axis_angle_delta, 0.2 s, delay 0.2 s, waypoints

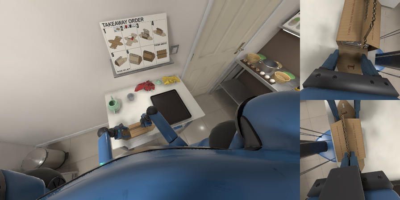R 356 -17 90, -5 34 -94, 99 13 0, 8. L 348 131 19, 8 -57 -82, -99 -13 0, 67. Base. Camera 95 -16 906, 51 -12 -85, -23 -97 0

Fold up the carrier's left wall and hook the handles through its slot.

right position: 0.4 0.1 -0.1; rotation: 0.19 -0.91 0.36 0.1; gripper: 0.7
left position: -0.1 0.0 -0.3; rotation: 0.64 0.74 0.19 0.3; gripper: 6.8
base: 0.0 0.0 0.0
